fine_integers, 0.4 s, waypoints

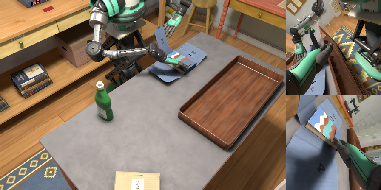R 534 -148 980, 32 -10 -94, 30 95 0, 28, tips 56 104 74, 27 142 99, 5 153 102, -18 145 97, -40 122 85. L 304 129 1033, 1 0 -100, 6 100 0, 28, tips 55 -104 75, 27 -143 97, 5 -150 107, -17 -145 98, -40 -123 85. Base. Camera 1133 -1047 1967, -46 49 -74, 73 68 0
53419,-14776,98029,4251,27734,-673,2845,5595,10406,7404,2666,14161,9902,453,15340,10209,-1769,14500,9729,-3984,12249,8538,30421,12879,103280,978,31350,-1,2799,5533,-10352,7460,2662,-14316,9694,479,-14986,10652,-1727,-14471,9761,-4021,-12262,8541,0,0,0

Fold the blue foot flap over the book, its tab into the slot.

53438,-14789,97986,4248,27740,-690,2870,5549,10391,7441,2666,14284,9779,462,15317,10179,-1764,14515,9721,-3983,12259,8526,37352,11618,104489,-1913,30308,134,2803,5602,-10341,7445,2651,-14296,9745,478,-15306,10230,-1784,-14548,9680,-4027,-12259,8544,12,7,1
